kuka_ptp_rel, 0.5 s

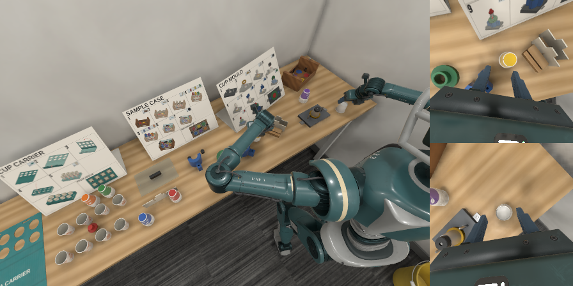R joints 77 40 -84 92 -122 75 60, 584 -200 82, 42 -5 -91, -10 -100 1, 63. L joints 72 79 -76 124 -111 75 48, 428 332 120, 36 1 -93, 1 -100 -1, 45. Torso joints 365. Base. Camera -109 512 936, 52 3 -85, -8 -99 -8

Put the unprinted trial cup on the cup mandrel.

L: PTP_REL {A1 -3.89, A2 11.96, A3 -0.97, A4 0.78, A5 -0.78, A6 -10.43, A7 -3.47}
